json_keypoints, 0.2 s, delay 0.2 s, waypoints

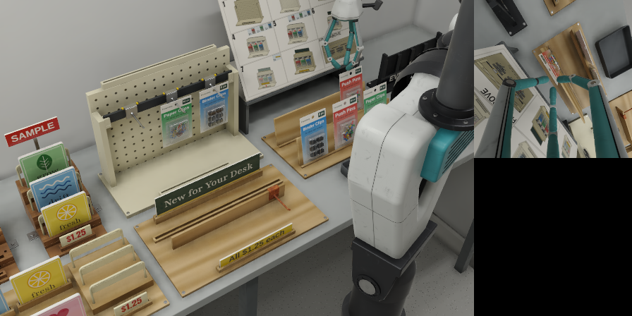R 463 -606 160, -10 3 -99, -24 97 6, 20, tips 0 -17 200, 14 8 199, -14 8 199. Base. Camera -210 652 1048, 48 -57 -66, -76 -65 0
{"arm": {"points": [475.3, -610.3, 278.9, 467.8, -625.7, 158.5, 458.4, -587.3, 160.7], "thumb": [0.0, -16.6, 199.7], "index": [13.9, 8.1, 199.3], "middle": [-13.8, 8.0, 199.5]}, "base": [0.0, 0.0, 0.000]}

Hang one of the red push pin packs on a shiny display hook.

{"arm": {"points": [472.4, -609.1, 251.4, 464.8, -624.3, 131.0, 455.5, -586.2, 133.2], "thumb": [0.0, -16.7, 199.7], "index": [14.0, 8.1, 199.2], "middle": [-13.9, 7.9, 199.4]}, "base": [0.0, 0.1, 0.000]}
